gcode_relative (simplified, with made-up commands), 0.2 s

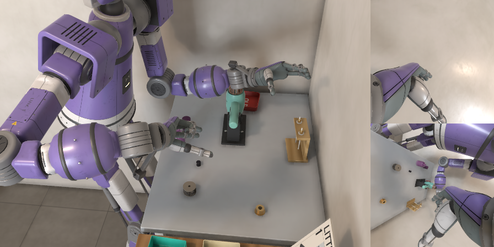R 385 -213 367, 77 45 -44, -58 78 -22, 96, tips 15 -11 123, 24 105 124, 6 106 125, -10 40 66. L 528 156 344, 63 -77 11, -67 -61 -43, 96, tips 15 12 123, 21 -106 124, 4 -106 125, -13 -107 122. Base. Camera 676 -915 1075, -33 69 -65, 92 39 -5

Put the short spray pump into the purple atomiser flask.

T1 G91 G1 X-0.4 Y7.6 Z-10.1 A7.8 B6.6 C-5.9 S96.0
